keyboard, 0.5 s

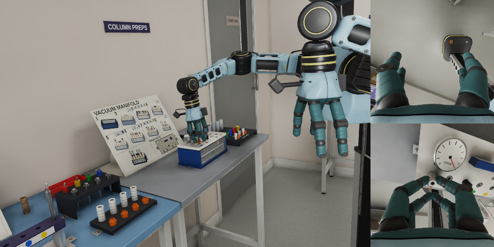R 30 335 1114, 14 99 -3, 36 -2 93, 7, tips 19 -11 130, 19 12 130, -19 4 128, -19 -6 128. L 245 185 542, 0 100 0, 5 0 100, 112, tips 19 66 131, 19 -66 131, -19 -66 131, -19 66 131. Base. Camera 451, -2 23 97, 100 9 0

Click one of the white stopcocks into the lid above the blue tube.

R> f4 x7 thumb 0 3 -3 index 0 -3 -4 middle 0 -4 -6 ring 0 3 -4
